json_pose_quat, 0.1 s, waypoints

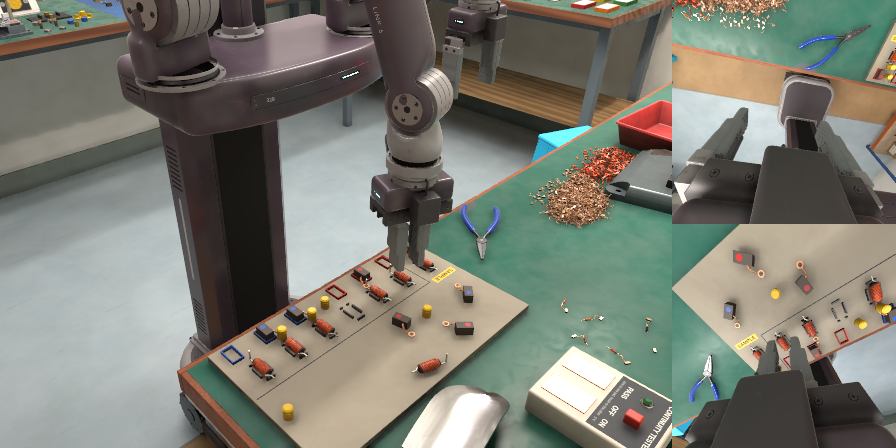R 421 -87 63, 0 -1 -100, -37 -93 1, 19. L 288 216 202, -1 0 -100, 0 -100 0, 94. Base. Camera 819 -596 526, -61 58 -54, 69 72 -1
{"right": {"position": [0.421, -0.087, 0.063], "rotation": [0.003, 0.982, -0.191, 0.000], "gripper": 0.019}, "left": {"position": [0.288, 0.216, 0.202], "rotation": [0.001, 1.000, 0.000, -0.003], "gripper": 0.094}, "base": [0.000, 0.000, 0.000]}

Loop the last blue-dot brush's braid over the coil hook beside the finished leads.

{"right": {"position": [0.492, -0.056, 0.057], "rotation": [0.000, 0.924, -0.383, 0.003], "gripper": 0.018}, "left": {"position": [0.288, 0.215, 0.202], "rotation": [0.000, 1.000, 0.000, 0.001]}, "base": [0.000, 0.000, -0.001]}
